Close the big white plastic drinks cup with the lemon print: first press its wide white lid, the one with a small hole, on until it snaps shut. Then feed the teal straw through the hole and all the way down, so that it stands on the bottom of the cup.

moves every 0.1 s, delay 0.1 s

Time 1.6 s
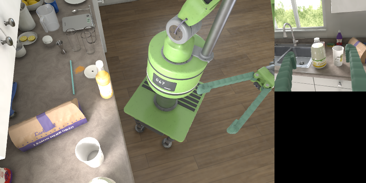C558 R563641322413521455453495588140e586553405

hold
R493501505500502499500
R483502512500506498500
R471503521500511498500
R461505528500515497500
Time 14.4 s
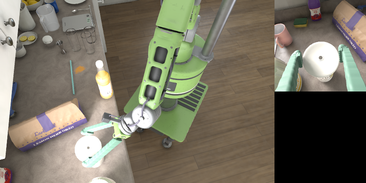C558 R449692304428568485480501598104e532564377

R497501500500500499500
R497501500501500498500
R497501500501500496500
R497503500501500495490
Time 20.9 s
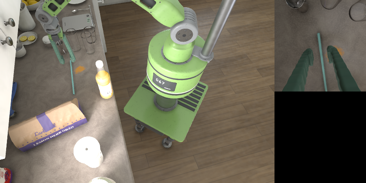C558 R393724447501600499596499526041e471586442

hold
hold
hold
hold
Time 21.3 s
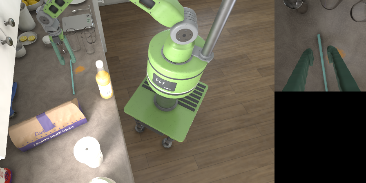C558 R393726448500600500597500526041e471587442

R500507499500500500470
R501514498
R501520497
R501522498
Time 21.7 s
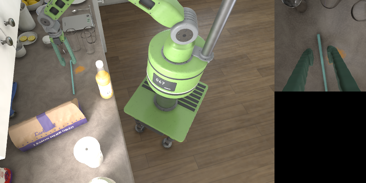C558 R393729447500600500597500526041e470588442

R500519499500500501500
R499513500
R500508500
R500505500
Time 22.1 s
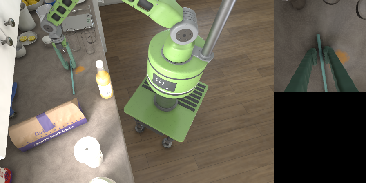C558 R394737447500600500597500526019e467592442

R500503500
hold
hold
R504503501
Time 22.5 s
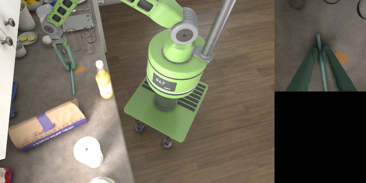C558 R394738447500600500597500526011e467593442

R510503502500501500500
R520503505500502499500
R529503507500504499500
R538503508500507499500
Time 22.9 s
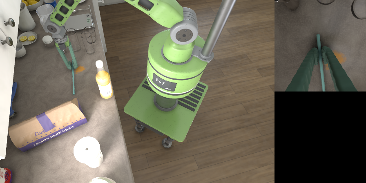C558 R398738448499600500597501524010e468590442

R544503508500510499500
R548503507500512499500
R550503505500514499500
R549503501500516499500
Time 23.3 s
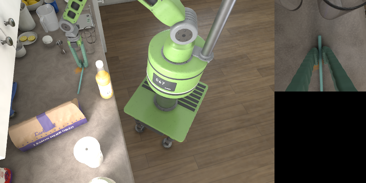C558 R416738451499600500600501508010e475581444

R547503498500517499500
R545503495500518499500
R544503493500518499500
R541503491500518500500
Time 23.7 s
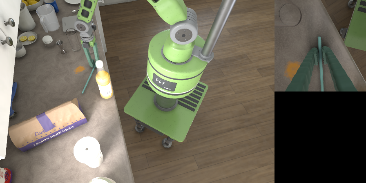C558 R434738450499600500598501482010e483573444

R538503489499519499500
R536503486499519499500
R533502484500518499500
R532502482500518498500
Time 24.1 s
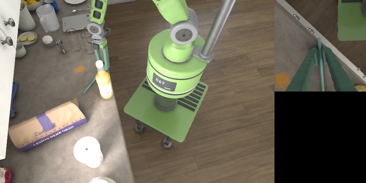C558 R450738446499600500590501456010e489568442

R527502482499518499500
R522502483499516499500
R519501484499514499500
R513501488499510499500
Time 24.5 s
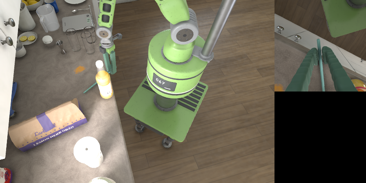C558 R461738439499600500575501434011e493565438

R507501493499507499500
R504500496
R502500497500502499509
hold
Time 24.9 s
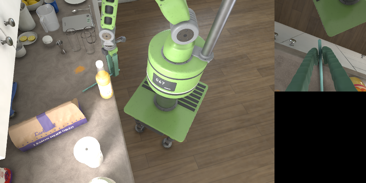C558 R464739436500600500569500428011e493564436

hold
hold
hold
hold
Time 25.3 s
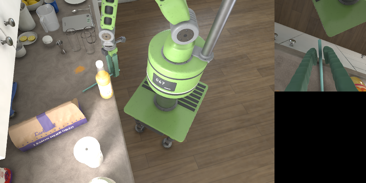C558 R464739435500600500569500427020e493564435

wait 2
R500500500499500501500
R500500500498501501500
R500499500497501500500
R500499500495501500500
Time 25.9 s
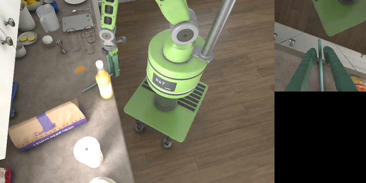C558 R464739435499600499568499427020e493564436

R500500500494501500500
R500500501493501501500
R499500500491502501500
R500500500490503501500
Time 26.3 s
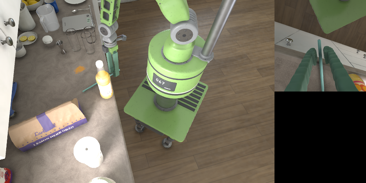C558 R464739436499599490567493426020e493564441

R500500500487503502500
R500500500485504503500
R499501500481506503500
R499502499478508503500
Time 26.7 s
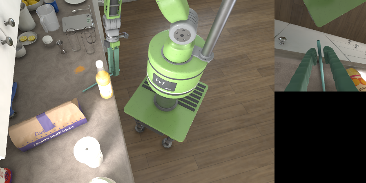C558 R464739435496597474564482425020e493566452

R499504500477508504500
R501504500478507504500
R501503500484505503500
R501502499491503502488
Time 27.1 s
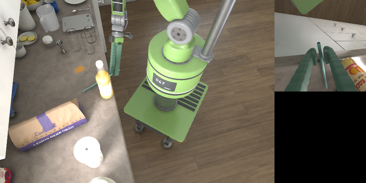C558 R464740435486580442556458429020e489578475

R501501498496501501500
hold
R500500501500500499500
hold
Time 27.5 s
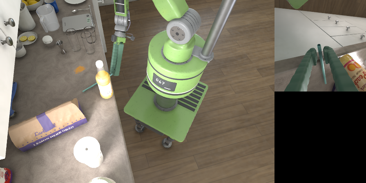C558 R464740435483575436555453431017e488583482

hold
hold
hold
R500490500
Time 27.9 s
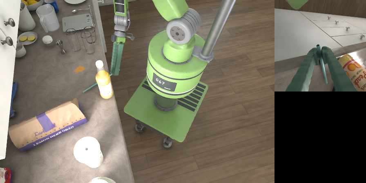C558 R464740435483575436555453431008e488583481

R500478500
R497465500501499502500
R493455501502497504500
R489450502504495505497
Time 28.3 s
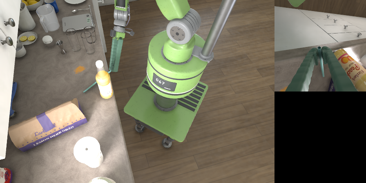C558 R463729436482575437557455431009e494575477

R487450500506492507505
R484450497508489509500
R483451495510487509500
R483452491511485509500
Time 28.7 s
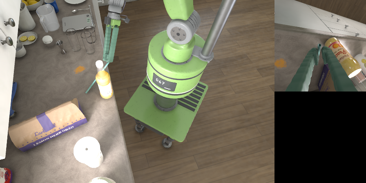C558 R457706435481581444570471435010e511557461

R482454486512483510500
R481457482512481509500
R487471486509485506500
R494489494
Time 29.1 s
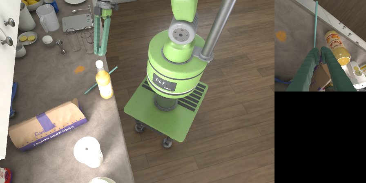C558 R449687429483588456587493452004e528548445

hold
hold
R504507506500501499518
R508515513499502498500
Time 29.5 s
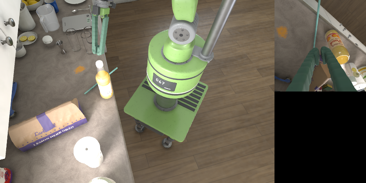C558 R449686429484589456589494454004e530547443

R509527520495504495500
R510537524492507491500
R508543524490510488500
R507544522488511488500
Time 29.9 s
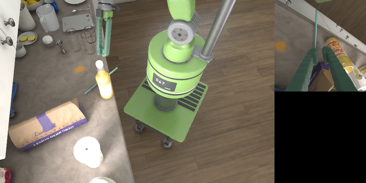C558 R453699438489586449583480448018e519552451

R508546519489511489500
R508547515490511490500
R510545507492508492500
R511541501495506495500
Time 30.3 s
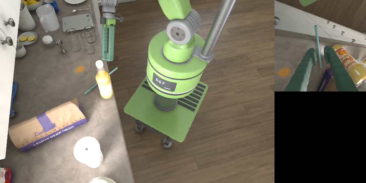C558 R456720445494576436569457442022e499568472

R509529497
R507517496501501499500
R504507498
R501502499
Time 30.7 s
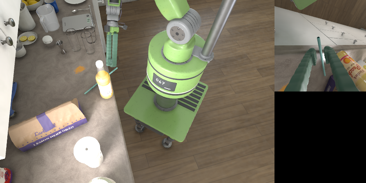C558 R460731444494574434565453441022e492578480

hold
hold
R502507498
R505514495
